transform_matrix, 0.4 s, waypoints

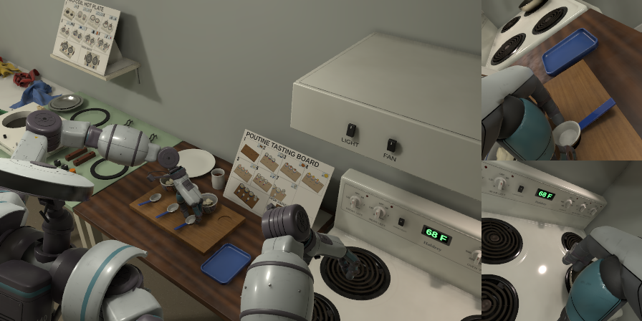R 341 -639 327, -1 0 -100, 63 -78 0, 119, tips 21 -14 152, 30 130 154, 6 130 155. L 659 -55 43, 0 0 -100, 24 97 0, 20, tips 21 -31 153, 22 -87 154, 8 -55 79. Camera -456 -780 1248, 74 34 -58, 41 -91 -1
right matrix: 0.778 0.628 -0.007 0.341 0.628 -0.778 -0.003 -0.639 -0.007 -0.002 -1.000 0.327; gripper: 0.119; thumb: 0.021 -0.014 0.152; index: 0.030 0.130 0.154; middle: 0.006 0.130 0.155
left matrix: -0.971 0.239 0.004 0.659 0.239 0.971 -0.003 -0.055 -0.005 -0.002 -1.000 0.043; gripper: 0.020; thumb: 0.021 -0.031 0.153; index: 0.022 -0.087 0.154; middle: 0.008 -0.055 0.079

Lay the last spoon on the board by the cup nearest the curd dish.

left matrix: -0.971 0.239 0.004 0.659 0.239 0.971 -0.003 -0.055 -0.004 -0.002 -1.000 0.072; gripper: 0.023; thumb: 0.022 -0.029 0.153; index: 0.022 -0.089 0.155; middle: 0.008 -0.056 0.080
